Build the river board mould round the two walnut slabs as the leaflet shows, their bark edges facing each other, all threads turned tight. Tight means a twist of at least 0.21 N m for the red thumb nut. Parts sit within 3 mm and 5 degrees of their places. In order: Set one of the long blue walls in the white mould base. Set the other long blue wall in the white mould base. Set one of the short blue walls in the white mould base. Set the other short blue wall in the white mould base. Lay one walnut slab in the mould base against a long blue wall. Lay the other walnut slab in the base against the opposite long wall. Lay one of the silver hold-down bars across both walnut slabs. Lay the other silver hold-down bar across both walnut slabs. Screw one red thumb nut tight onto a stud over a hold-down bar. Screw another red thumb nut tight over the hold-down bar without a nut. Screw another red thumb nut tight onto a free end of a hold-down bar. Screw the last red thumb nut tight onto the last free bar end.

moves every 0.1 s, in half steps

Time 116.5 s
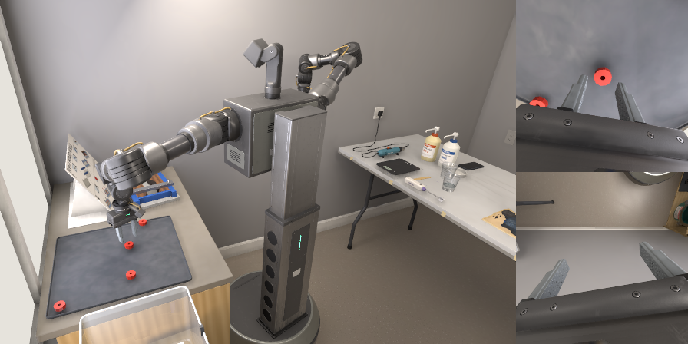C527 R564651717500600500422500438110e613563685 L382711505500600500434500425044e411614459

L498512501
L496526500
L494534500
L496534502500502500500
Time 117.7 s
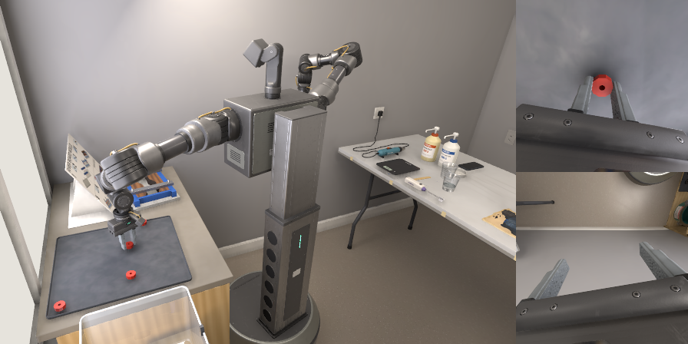C527 R564651717500600500422500438110e613563685 L381720505500600500434500425029e407616462

L500478500
L501454502
L498434505
L495426513500498500500
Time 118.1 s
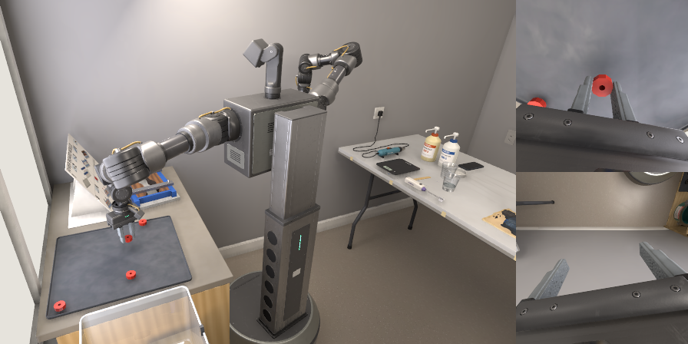C527 R564651717500600500422500438110e613563685 L381711505500600500434500425029e410614460

Re502500499 L490440528500496500500e485476511
L482458545498494501500e461476527
L471470571499492498500e435482547
L463470592499488498500e420488562
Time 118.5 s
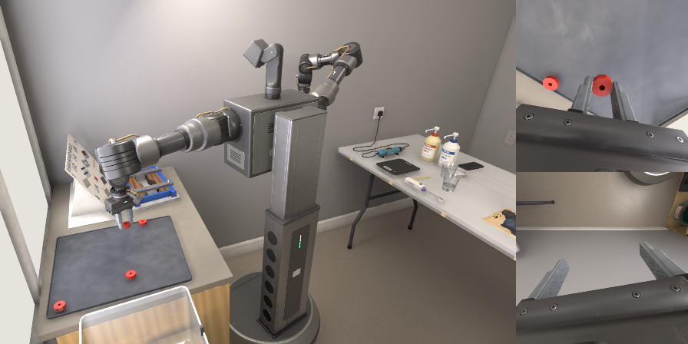C527 R564651717500600500422500438110e613563685 L377702516500600500437500422029e404609464

L458470611500484500500
L455470619500484500500
L452470624500484500500
L453472622500484500500
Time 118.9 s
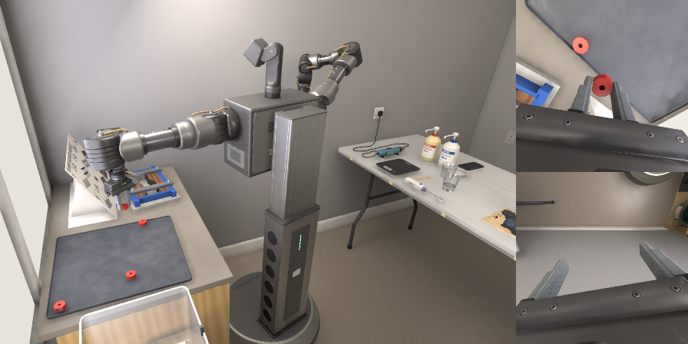C527 R564651717500600500422500438110e613563685 L368696539500600500446500416029e386611481

L461480603500486500500
Re499500498 L470488578500490500500e456502571
L476490562501492502500e466494558
L475488560501492502500e469488556
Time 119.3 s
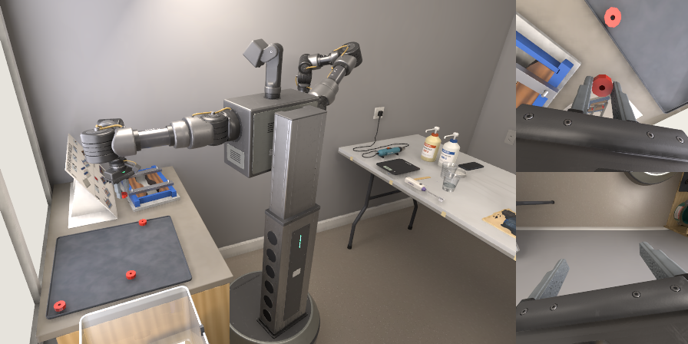C527 R563651717500600500422500438110e613563685 L362694554500600500453500412029e376613496

Re498500501 L471492580500490500500e462480581
Re498500501 L460496606500486500500e459466608
L450498625500484500500e460454632
L449502628501482502500e469462632
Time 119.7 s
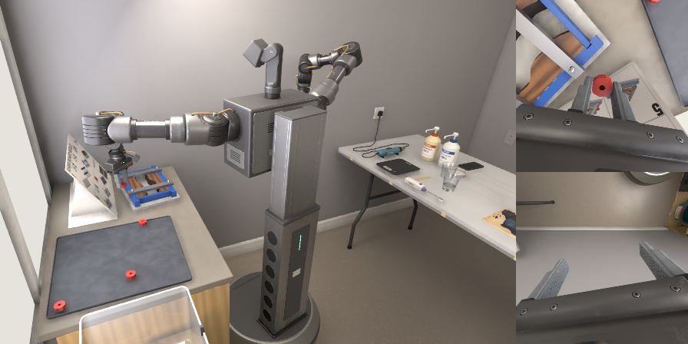C527 R563651717500600500422500438110e613563685 L354693575501600500461500408029e368607516

L449508628501482502500e478480639
L452514624501482502500
L452518624501484502500
L452522624501484502500
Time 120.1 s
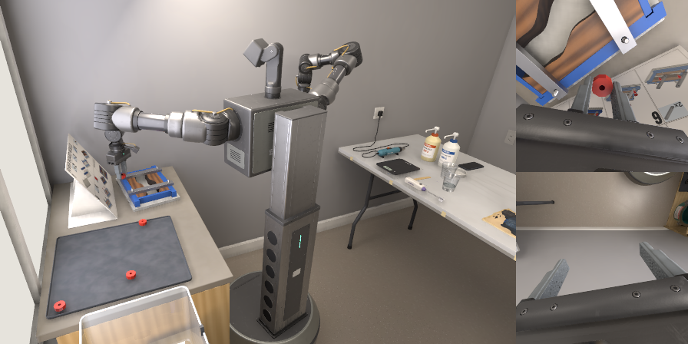C527 R564651717500600500422500438110e613563685 L344696600500600499472499404029e365605544

L456526618500484500500
L461526608502486499500
L470522584503490501500
L477516559501492502500
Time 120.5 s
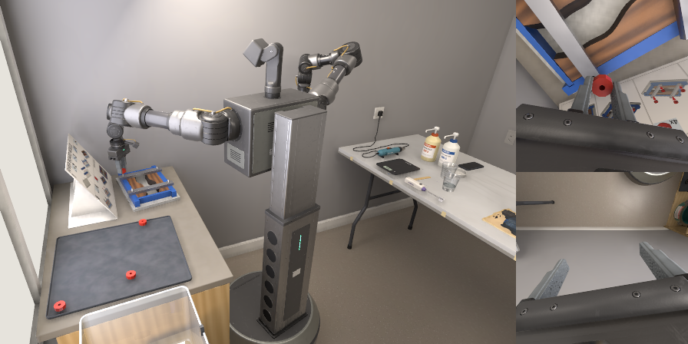C527 R564651718500600500422500438110e613563685 L337700619500600500481500402029e370610570

L487510531
hold
hold
hold
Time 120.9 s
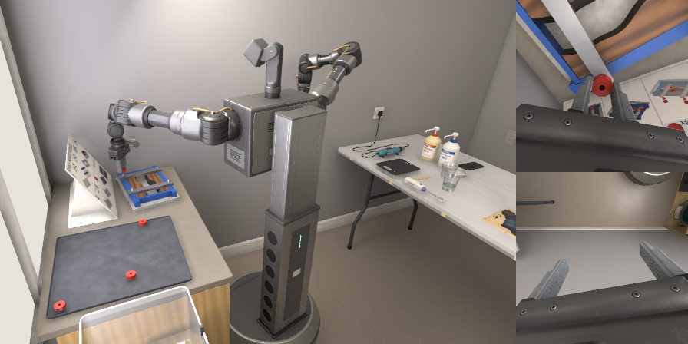C527 R564651717500600500422500438110e613563685 L336701622499600500482500402029e372612577

hold
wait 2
L499502498
L498506496
L499508498
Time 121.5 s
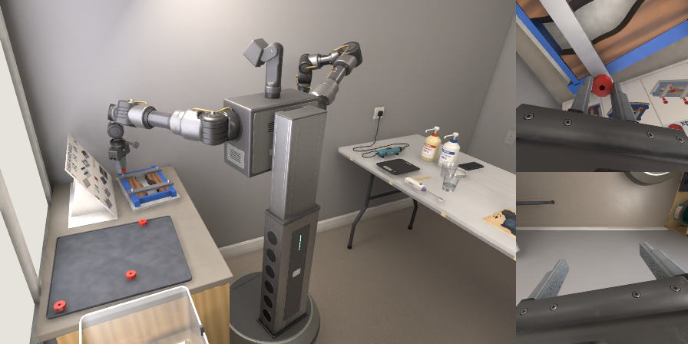C527 R564651717500600500422500438110e613563685 L336701622500600500482500402029e372613576

L499510498
L500510500
L500510500
L500510500
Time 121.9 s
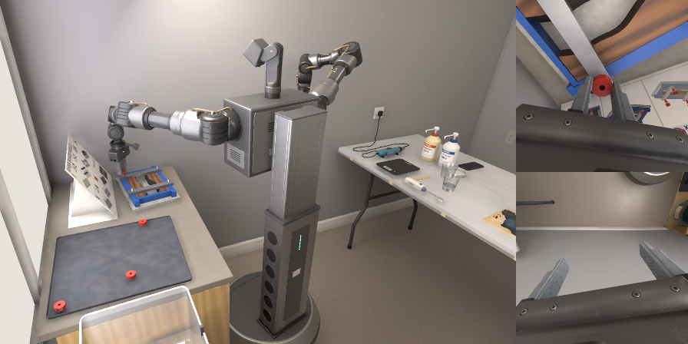C527 R564651717500600500422500438110e613563685 L336703622500600500482500402029e372614577

L500510500
L500510500
L500510500500502500500
L500508500500538500500e503492501
